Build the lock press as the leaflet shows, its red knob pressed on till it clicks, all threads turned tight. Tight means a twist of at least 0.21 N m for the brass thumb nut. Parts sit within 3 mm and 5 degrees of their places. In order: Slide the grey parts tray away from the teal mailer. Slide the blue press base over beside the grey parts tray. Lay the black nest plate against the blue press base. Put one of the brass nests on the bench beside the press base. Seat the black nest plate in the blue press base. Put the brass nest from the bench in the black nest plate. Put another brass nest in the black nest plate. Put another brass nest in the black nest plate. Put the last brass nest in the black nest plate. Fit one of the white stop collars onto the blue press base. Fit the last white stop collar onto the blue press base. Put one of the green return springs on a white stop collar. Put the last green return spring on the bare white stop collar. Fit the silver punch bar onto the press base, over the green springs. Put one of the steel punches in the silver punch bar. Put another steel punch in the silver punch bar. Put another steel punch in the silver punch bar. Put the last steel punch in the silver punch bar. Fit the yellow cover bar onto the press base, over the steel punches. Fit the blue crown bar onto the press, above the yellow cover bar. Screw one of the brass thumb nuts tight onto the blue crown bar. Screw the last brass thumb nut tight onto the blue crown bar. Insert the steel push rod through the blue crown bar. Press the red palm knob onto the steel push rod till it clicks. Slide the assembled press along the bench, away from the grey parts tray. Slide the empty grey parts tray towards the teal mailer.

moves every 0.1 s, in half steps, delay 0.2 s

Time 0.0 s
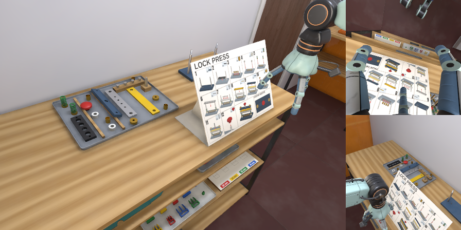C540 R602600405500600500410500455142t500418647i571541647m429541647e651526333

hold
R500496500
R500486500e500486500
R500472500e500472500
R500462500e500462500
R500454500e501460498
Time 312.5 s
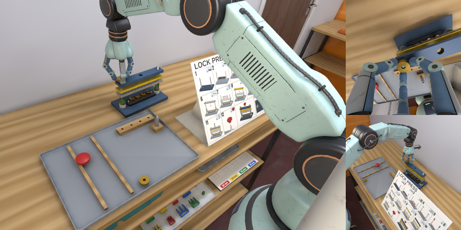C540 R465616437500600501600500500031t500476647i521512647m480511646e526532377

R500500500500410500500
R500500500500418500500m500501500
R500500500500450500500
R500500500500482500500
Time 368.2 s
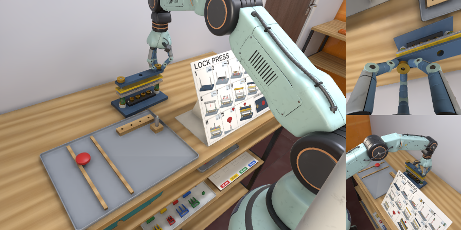C540 R498616467500600500403500524024t500480646i517510646m483510646e541538393

R501498499500610500500
R501498499500610500500
R501498499500610500500
R500498500500610500500
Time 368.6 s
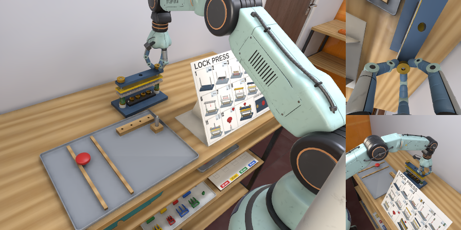C540 R498617467500600500462500592024t500480646i517510646m483511646e541538393

R500498500500610500500
R501498499500610500500
R501498499500610500500
R500498500500612500500
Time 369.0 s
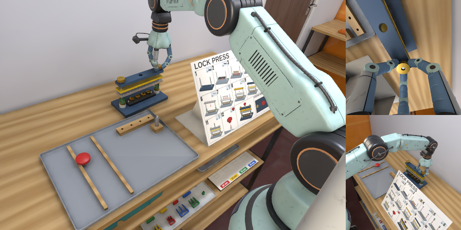C540 R498617467500600500542500591024t500480646i517510646m483510646e541538393

R500498500500610500500i488495495m509491495
R500498500500608500500
R500498500500610500500
R499498499500610500500
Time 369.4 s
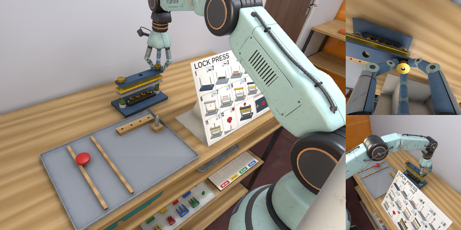C540 R498617467500600500595500531024t500480646i517510646m483510646e541538393

R499498499500610500500
R500498500500610500500
R500498500500584500500
R500498500500540500500
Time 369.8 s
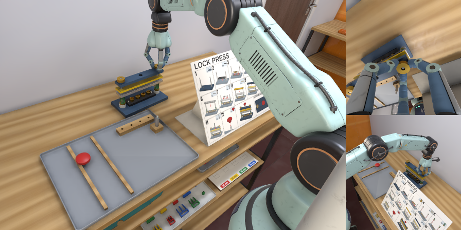C540 R498617467500600500587500450024t500480646i517510646m483510647e541538393

hold
hold
hold
hold
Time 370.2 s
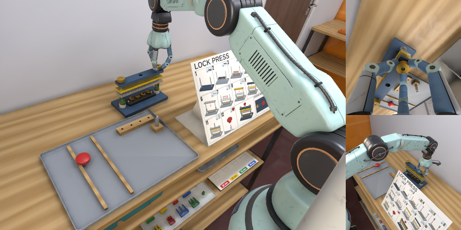C540 R498617467500600500569500428024t500480646i517510646m483510647e541538393

hold
R500496500
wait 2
Rt500504498i495497497m505496497
Rt500499500i500499500m501500500
Rt500498500i502501500m498501500
Rt500496500i503502500m497502500
Ri503502500m497501500
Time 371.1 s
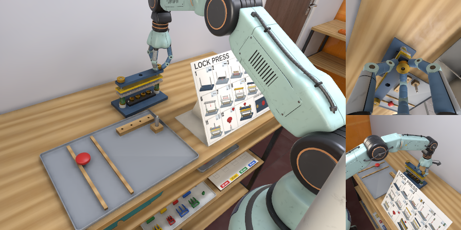C540 R498616467500600500570500428027t500478646i518511647m481511647e541538393

Ri503502500m497501500
Ri502501500
hold
Ri501500500
Rt500499500
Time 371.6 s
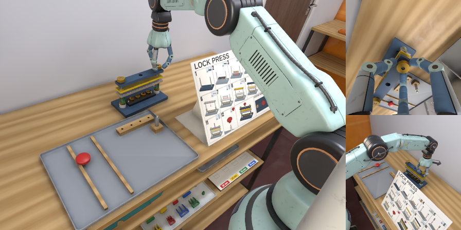C540 R498616467500600500570500428034t500475646i522513647m478512647e541538393

R500500500500476500500
R500500500500432500500
R500500500500402500500
R500500500501394501500
R500500500501392501500
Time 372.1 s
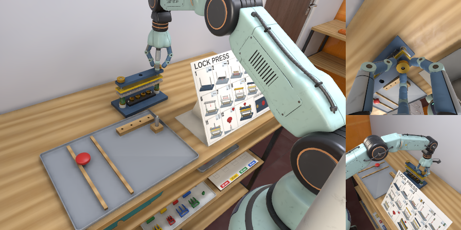C540 R498616467500600500593500464035t500474646i522513647m478512647e541538393

R500500500500390500500
R500500500500390500500
R500500500500392500500
R500500500500392500500
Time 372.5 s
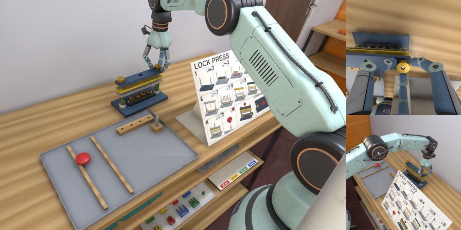C540 R498616467500600500589500545035t500474646i522513647m478512647e541538393

R500500500500390500500
R500500500500390500500
R500500500500392500500
R500500500500392500500
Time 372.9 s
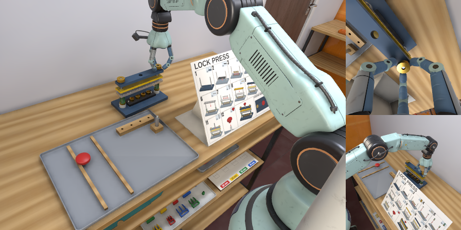C540 R498616467500600500528500596035t500474646i522513647m478512647e541538393

R500500500499392501500
R500500500499392501500
R500500500500390500500
R500500500501392501500
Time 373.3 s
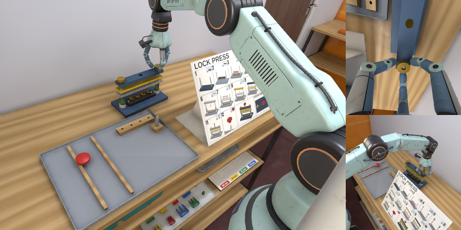C540 R498616467500600499448500585035t500474646i522513647m478512647e541538393

R500500500501390501500
R500500500500388500500
R500500500500390500500
R499500501500392500500
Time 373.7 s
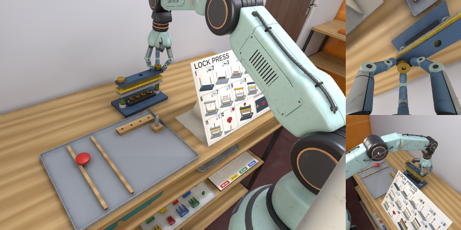C540 R498616467500600499402500520035t500474646i522513647m478512647e541538393

R500500500500390500500
R500500500500390500500
R500500500501390501500
R500500500501390501500
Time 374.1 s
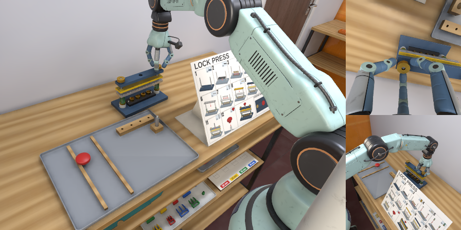C540 R498616467500600499419499442035t500474646i522513647m478512647e541539393

R500500500501390501500
R500500500500388500500
R500500500501390499500
R500500500501414501500
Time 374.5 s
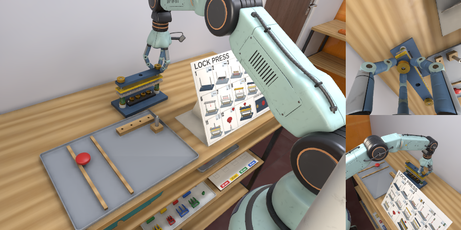C540 R498616467500600499488499401035t500474646i522513647m478512647e541538393

R500500500500460500500
R500500500500490500500
hold
hold
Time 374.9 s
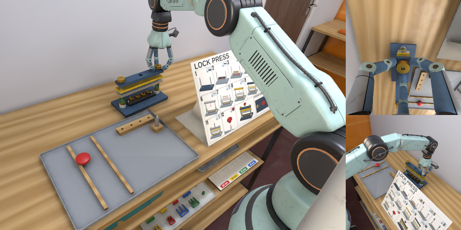C540 R498616467500600500527500404035t500474646i522513647m478512647e541538393

Rt500505500i495497500m505498500
hold
Rt500505500i495497500m505497500
Rt500505500i495497500m505497500
Rt500501500i497498499m503499499
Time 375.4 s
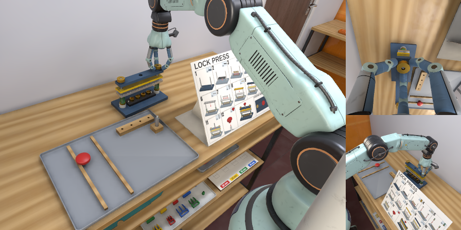C540 R498616467500600500527500404029t500478647i519511647m481511647e541538393

Rt500504498i493496497m507496497
Rt500508496i489494494m511494494
hold
R500500500500524500500
R500498500500568500500
R500498500500600500500
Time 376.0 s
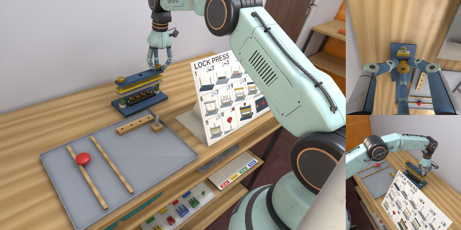C540 R498616467500600500525500403024t500480646i517510647m483510647e541538393

R500500500500610500500i488495494m510493494
R500498500499610499500
R500498500499610499500
R500498500500610500500t500508497
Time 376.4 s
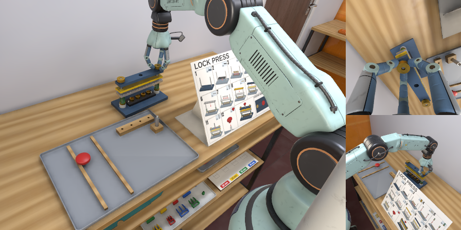C540 R498616467500600500454500411024t500480646i517509647m483510647e541538393

R500498500500610500500
R500498500500610500500
R500498500500610500500
R500498500500610500500
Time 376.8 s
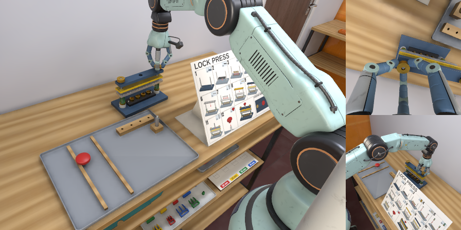C540 R498616467500600500404500474024t500480646i517509647m483510646e541538393

R500498500500612500500
R500498500500610500500
R501498501499610501500
R501498501499608501500
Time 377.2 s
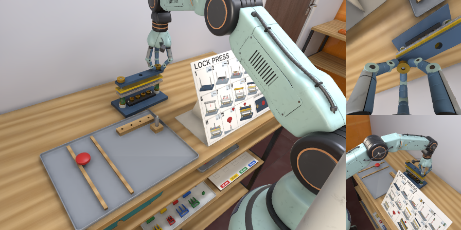C540 R498616467500600500416500554024t500480646i517509647m483510646e541538393

R500498500500610500500
R500498500500610500500
R500498500500612500500
R501498499500612500500
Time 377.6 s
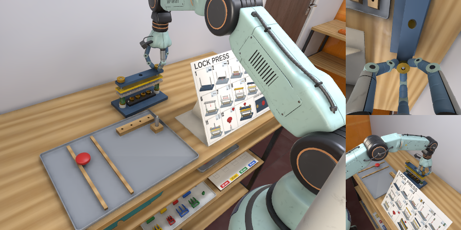C540 R498616467500600500481500598024t500480646i517509647m483510646e541538393

R501498499500610500500
R500498500500608500500
R500498500500610500500
R500498500500610500500t500508496i488496494m510492495
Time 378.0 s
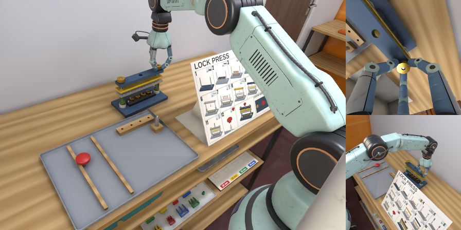C540 R498616467500600500560500580024t500480646i517509647m483510646e541538393

R500498500500610500500
R500498500500610500500
R501496499500610500500
R501496499500610500500
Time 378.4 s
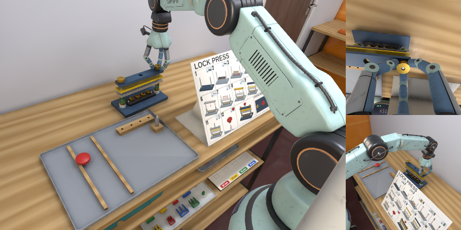C540 R498616467500600500600500510024t500480646i517510646m482510647e541538393

R500498500499612499500
R500496500500586500500
R499496499500542500500
Rt500507497i490496496m509494495
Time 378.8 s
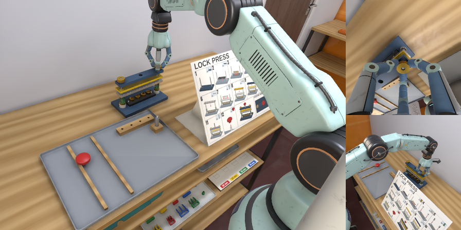C540 R498617467500600500576500435024t500480646i517510646m482510647e541538393

Rt500505498i492497497m508495496
hold
hold
Rt500504498i493498497m506496497
Rt500501499i498499499m502499499
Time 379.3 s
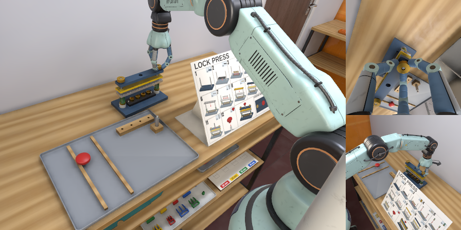C540 R498616467500600500569500427025t500479646i517511647m482510647e541538393

Rt500499500i501500500m499501500
Rt500497500i503502500m497501500
Rt500496500i503502500m497502500
Rt500497500
Rt500499500i502501500m498501500
hold
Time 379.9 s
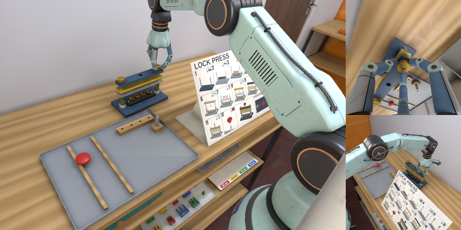C540 R498616467500600500569500428032t500476646i521512647m480512647e541538393

hold
Rt500499501
R501500501500492500500
R501500501500454500500
R500500500500414500500
R500500500500394500500
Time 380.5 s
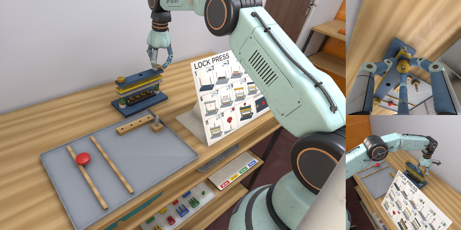C540 R498616467500600500574500432035t500474647i522513647m478512647e541538393

R500500500501390501500
R500500500501392501500
R500500500500390500500
R500500500500390500500
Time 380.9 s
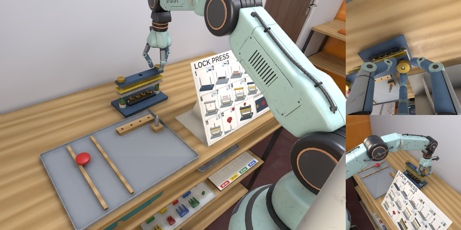C540 R498616467500600500600500504035t500474647i522513647m478512647e541537393

R500500500500390500500
R500500500500390500500
R500500500500390500500
R500500500500388500500
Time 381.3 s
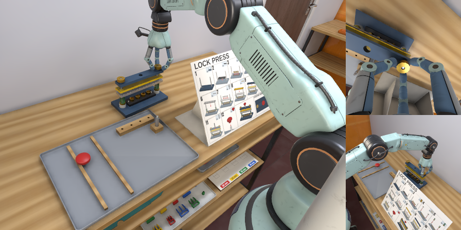C540 R498616467500600500565500576035t500474647i522513647m478512647e541538393

R500500500500390500500
R500500500500390500500
R500500500500390500500
R500500500500390500500
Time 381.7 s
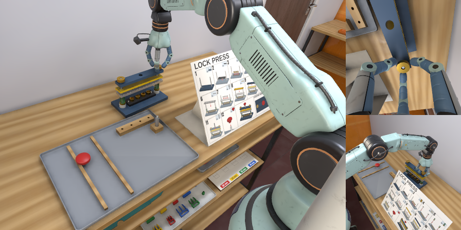C540 R498616467500600500487500599035t500474647i522513647m478512647e541538393

R500500500500390500500
R500500500500390500500
R500500500500390500500
R500500500500390500500
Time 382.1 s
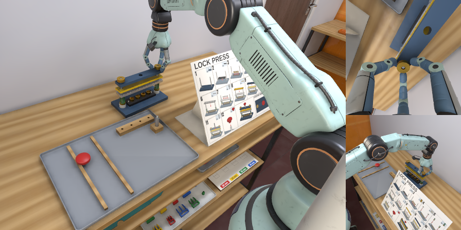C540 R498616467500600500418500558035t500474647i522513647m478512647e541538393

R500500500500390500500
R500500500500390500500
R500500500500390500500
R500500500501390501500
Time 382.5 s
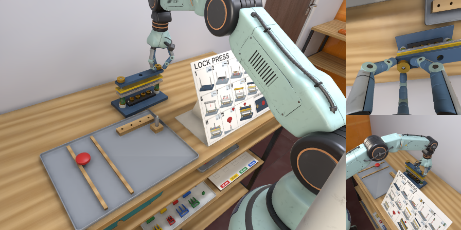C540 R498616467500600499402500479035t500474647i522513647m478512647e541538393

R500500500501390501500
R500500500500388500500
R500500500500392500500
R500500500500390500500
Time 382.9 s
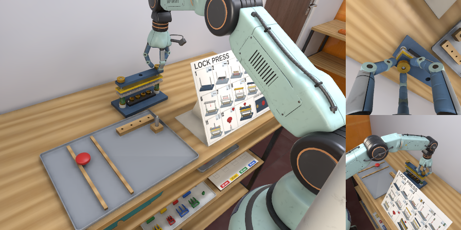C540 R498616467500600500450500414035t500474647i522513647m478512647e541538393

R500500500501398501500
R500500500501436501500
R500500500500478500500
hold
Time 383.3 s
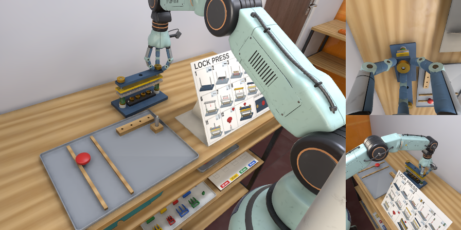C540 R498616467500600500524500403035t500474647i522513647m478512647e541538393

hold
hold
hold
hold
hold
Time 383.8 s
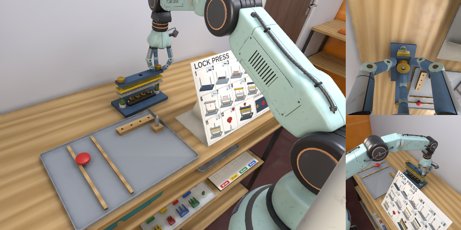C540 R498616467500600500528500404035t500474647i522513647m478512647e541538393

hold
Rt500506500i495497500m505497500
hold
Rt500506500i495497500m505497500
Rt500504499i495497499m501500499
Rt500505498i495497498m506497498
Rt500511495i487493493m514492493
Rt500514494i484490491m518490491
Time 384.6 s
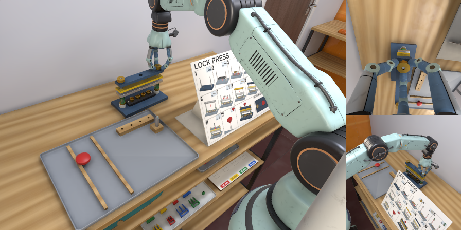C540 R498616467500600500528500404024t500481647i517510647m482510647e541538393

Rt500513494
R501500499500526500500
R501500499500570500500
R501500499500600500500t500514494i483491491m517491491
R501500499499610499500t500515492i481490489m519490489
R501500499499608499500t500517492i479489488m521488488
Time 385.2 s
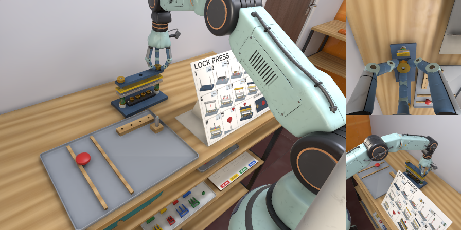C540 R498616467500600500494500400023t500481647i517509647m483510647e541538393

R501500499499610499500t500518491i478488487m522488487
R501498499500612500500
R500498500500612500500
R500498500500610500500
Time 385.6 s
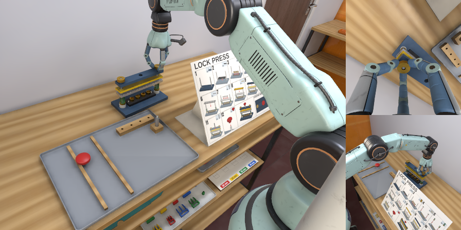C540 R498616467500600499423500437023t500481646i517510646m483509646e541538393

R500498500499608499500
R499498499499610499500
R499498499500612500500
R500498500500610500500
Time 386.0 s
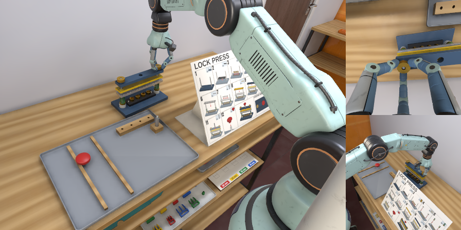C540 R498616467500600499401500515023t500481646i517510646m483510646e541539393

R500498500500612500500
R500498500500610500500
R499498499500610500500
R499498499500584500500
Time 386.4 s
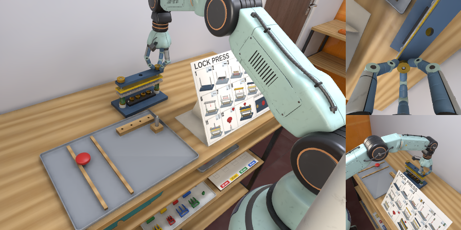C540 R498616467500600500445500583023t500481646i517509647m484510646e541538393

R499498499500542500500i476490487m519486488
Ri475493486m517484488
R499498501i474493486m516482488
hold
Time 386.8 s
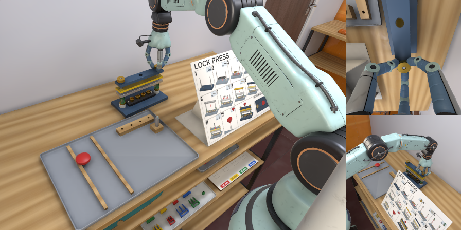C540 R498616467500600500490500600023t500481646i519507647m486513646e541538393

Ri475495487m517481487
R500498500500524500500
R501498501500568500500
R501498501500598500500
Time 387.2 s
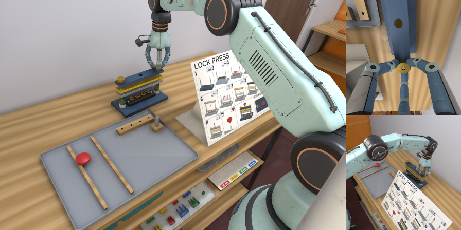C540 R498616467500600500492500600022t500481646i518507646m485512646e541538393

R501498501500608500500i474498488m516478487
R503498500500584500500i474501488m515476487
R503498500500542500500i473504488m513473487
Rt501517492i472507488m511471487
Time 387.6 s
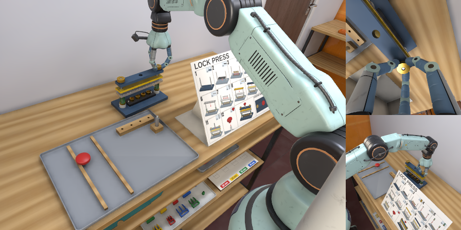C540 R498617467500600500557500582022t500482646i518502645m488516646e541538393

hold
R503498500500502500500
hold
Rt501517491i473507488m511470486
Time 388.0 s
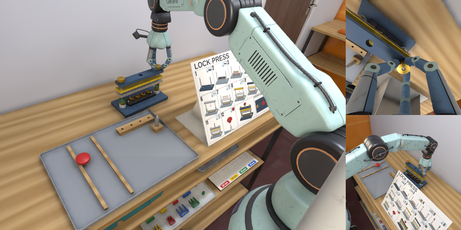C540 R498617467500600500566500576022t500482646i518502645m488516646e541538393

R503498500500526500500t501517491
R503498500500570500500t501517491
R503498500500578500500t501517492
R504498498500542500500t501517491
Rt501516492i477506490
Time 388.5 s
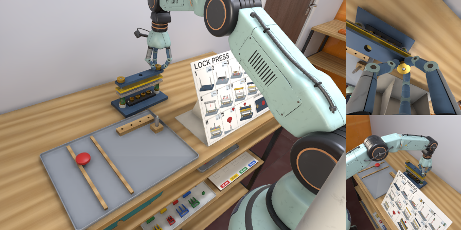C540 R497617467500600500581500558022t500482646i518500645m488517646e541538393

Rt501517492
Rt501518491i480502491
Rt501509496i491498496m510487494
Rt500499500i500499500m501500500
